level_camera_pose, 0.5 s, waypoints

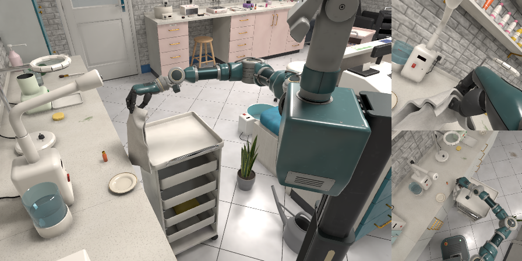R -259 526 914, -49 84 -25, -80 -54 -25, 4, tips 14 33 126, 22 53 126, 4 52 126, -13 49 122, -28 49 110. Camera 1610, -1 57 82, 100 1 0
R435631478451584475420446475004t500500500i500500500m500500500r500500500l500500500

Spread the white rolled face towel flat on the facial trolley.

R431634484451584476419447477000t501519494i498490496m500496498r501498499
